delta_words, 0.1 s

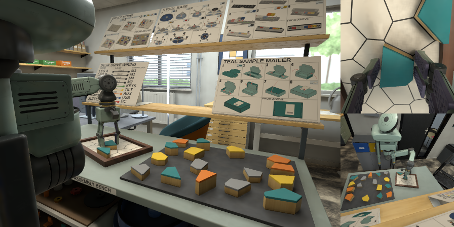R -254 267 782, 0 100 0, -78 0 -63, 53. Base. Camera 310, 0 18 98, 100 -1 0

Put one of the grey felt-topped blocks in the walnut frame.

R up 8 tipaway 0 open 10 B500500500
